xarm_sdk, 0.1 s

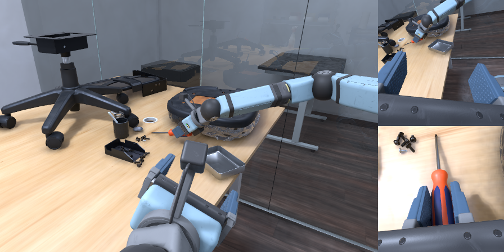R 823 -320 47, 75 0 -66, 0 -100 0, 30. L 481 180 254, 21 -97 -7, -91 -17 -38, 94. Camera 338 455 492, 45 -79 -42, -86 -50 2
right.set_servo_cartesian([822.7, -319.6, 47.2, 179.7, -48.4, 0.3])
right.set_gripper_position(269)
left.set_servo_cartesian([480.6, 180.3, 253.6, -100.4, -67.4, -158.0])
left.set_gripper_position(850)

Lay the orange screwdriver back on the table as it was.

right.set_servo_cartesian([818.6, -319.8, 31.3, 179.7, -47.9, 0.3])
right.set_gripper_position(237)
left.set_servo_cartesian([480.6, 180.3, 253.1, -100.4, -67.4, -158.0])
